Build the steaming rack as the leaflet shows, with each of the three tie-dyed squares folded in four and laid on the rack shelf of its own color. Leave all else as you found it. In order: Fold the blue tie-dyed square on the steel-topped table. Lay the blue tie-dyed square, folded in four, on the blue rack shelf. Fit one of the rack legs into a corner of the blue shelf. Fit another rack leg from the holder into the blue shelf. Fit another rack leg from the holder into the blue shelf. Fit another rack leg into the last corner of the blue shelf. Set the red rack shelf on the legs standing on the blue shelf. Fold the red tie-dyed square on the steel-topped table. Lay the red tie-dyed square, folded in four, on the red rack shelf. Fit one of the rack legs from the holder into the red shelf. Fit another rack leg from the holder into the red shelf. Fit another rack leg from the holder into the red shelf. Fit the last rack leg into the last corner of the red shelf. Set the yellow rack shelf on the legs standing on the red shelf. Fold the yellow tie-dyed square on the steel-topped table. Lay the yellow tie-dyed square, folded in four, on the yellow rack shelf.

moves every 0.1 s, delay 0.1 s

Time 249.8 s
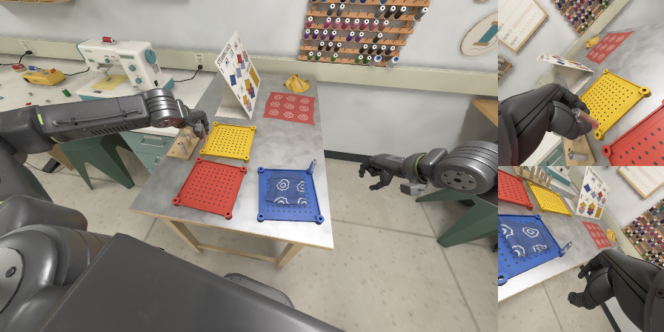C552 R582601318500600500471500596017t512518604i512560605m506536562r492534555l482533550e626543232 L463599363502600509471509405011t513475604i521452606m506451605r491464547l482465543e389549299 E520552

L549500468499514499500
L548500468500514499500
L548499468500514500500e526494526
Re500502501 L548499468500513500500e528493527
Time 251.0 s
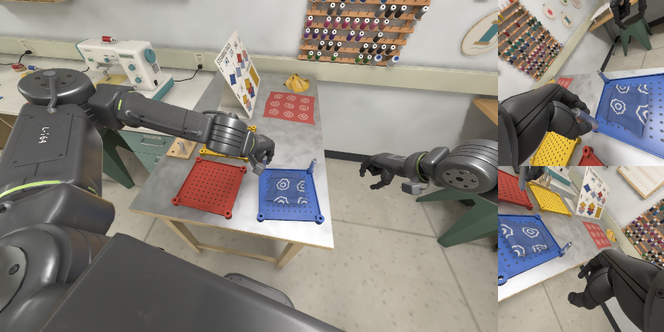C552 R582601318500600500471500596017t512518604i512560605m506536562r492534555l482533550e626544231 L512599331505600507430508429011t513474604i521452606m506451605r491464547l482465543e419545324 E520552

L545499470500513499500
L545502469500512499500
L548504468500511499500
L550511467500510500500e558508508
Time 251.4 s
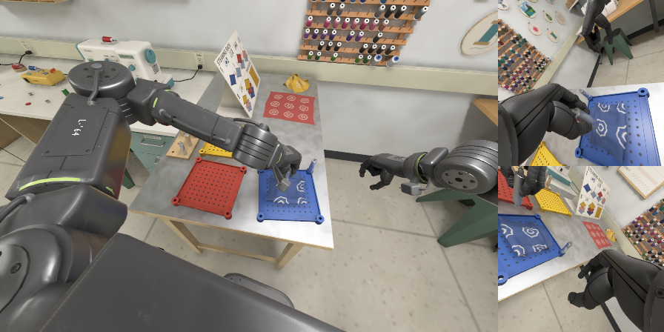C552 R582601318500600500471500596017t512518604i512560605m506536562r492534555l482533550e626544231 L528599320506600506420508441011t513474604i521452606m506451605r491464547l482465543e436544329 E520552

L552517466499509500500e562511504
L550524467500508499500e560517500
L545529469500508499500
L535532476500508499500
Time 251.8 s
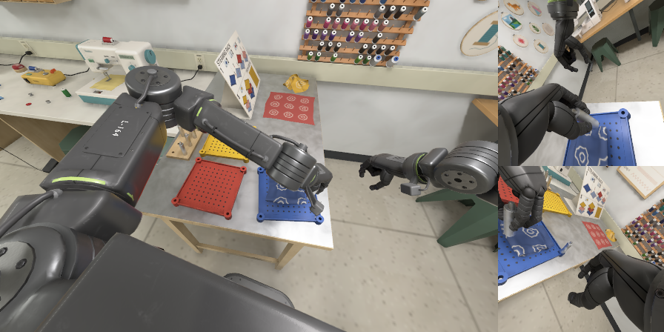C552 R582601318500600500471500596017t512518604i512560605m506536562r492534555l482533550e626544231 L546605309506600504414508450011t513474604i521452606m506451605r491464547l482465543e456548331 E520552

L522533484500507499500
L511530491500505499500
L503526496
L500518499
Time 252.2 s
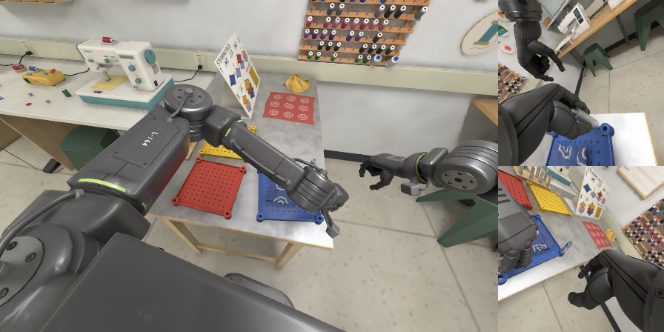C552 R582601318500600500471500596017t512518604i512560605m506536562r492534555l482533550e626544231 L555616303507600504410508458011t513474604i521452606m506451605r491464547l482465543e467556329 E520552

hold
hold
hold
Lt503490497m499504498l500499500
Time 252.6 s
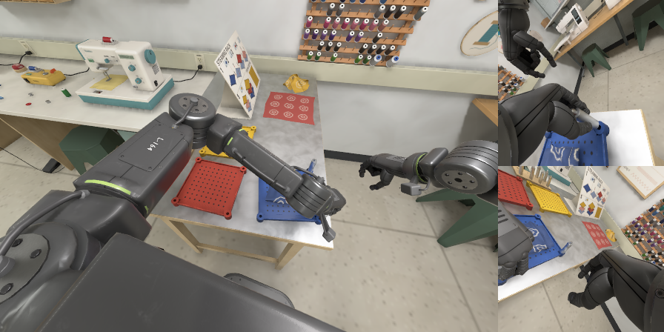C552 R582601318500600500471500596017t512518604i512560605m506536562r492534555l482533550e626544231 L556620303507600504409508458011t513474604i521452606m506451605r491464547l482465543e468560329 E520552

hold
hold
hold
L498500500
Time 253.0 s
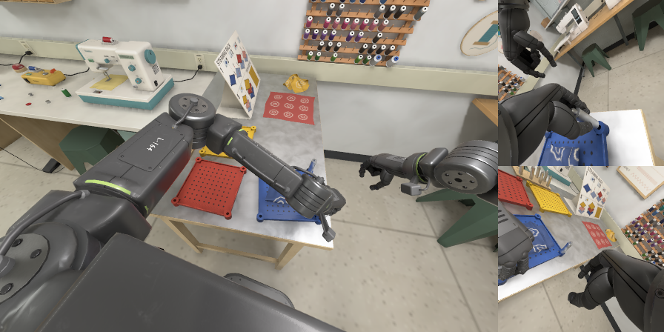C552 R582601318500600500471500596017t512518604i512560605m506536562r492534555l482533550e626544231 L556620303507600504410508458011t514474604i521451606m505451605r491464547l481465543e468560329 E520552

L497500500
hold
hold
hold
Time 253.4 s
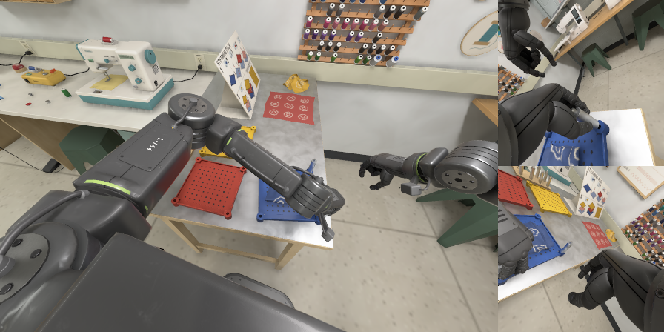C552 R582601318500600500471500596017t512518604i512560605m506536562r492534555l482533550e626544231 L556621303507600504410508458011t514474604i521451606m505451605r491464547l481465543e467560329 E520552

Lt501490497m500502499
hold
hold
L499501499
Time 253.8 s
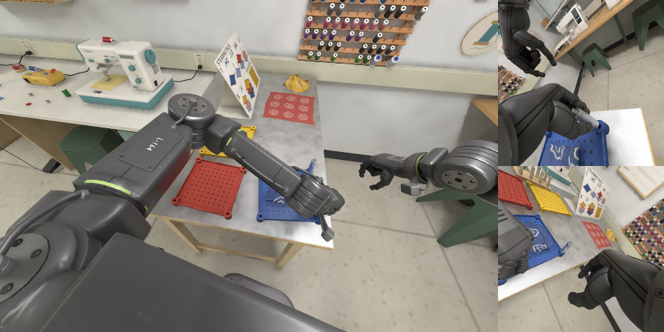C552 R582601318500600500471500596017t512518604i512560605m506536562r492534555l482533550e626544231 L555621303507600504410508458011t513474604i521451606m505451605r491464547l481465543e467560329 E520552

L499503500
L500505500
L499505500
L499505499e502502499
